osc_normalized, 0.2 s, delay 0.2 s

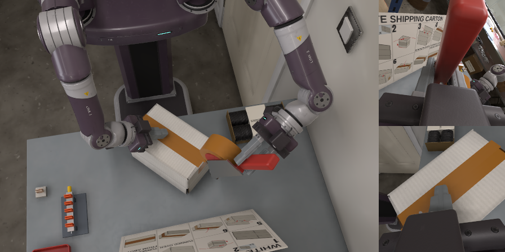R 443 16 181, -16 74 -65, 98 22 0, 0. L 635 194 364, 46 -80 -40, -62 -61 50, 26. Base. Camera 895 4 1205, -41 9 -91, 18 98 1

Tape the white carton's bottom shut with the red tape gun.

[0.000, 0.000, 0.000, 0.000, 0.000, 0.000, 1.00, -0.006, 0.036, -0.049, 0.103, -0.094, -0.049, 0.99, 0.000, 0.000, 0.000]
